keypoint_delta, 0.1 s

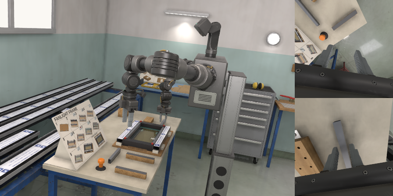R 204 738 2159, 0 100 0, 97 0 -25, 28. L -49 468 1297, 0 100 0, 47 0 -88, 54. Base. Camera 1593, 3 25 97, 99 -11 0

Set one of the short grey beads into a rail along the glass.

R500502499500500501500501501 L500500500 B500500500
